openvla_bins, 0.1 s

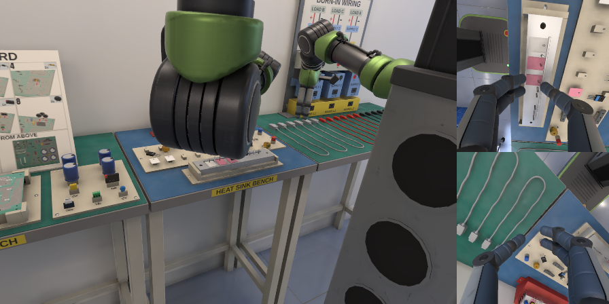R 232 -125 940, -7 90 43, -28 40 -88, 24, tips 0 -21 145, 12 20 146, -12 20 146. L 12 -3 783, -7 90 43, -48 -41 77, 22, tips 0 20 145, 12 -19 146, -12 -19 147. Base. Camera 392, 7 -90 -43

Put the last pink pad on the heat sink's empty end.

138 128 130 128 128 128 48 128 128 128 128 128 128 128 128 128 128 125 128 128 128 128 49 128 128 128 128 128 128 128 128 128 128 128 128
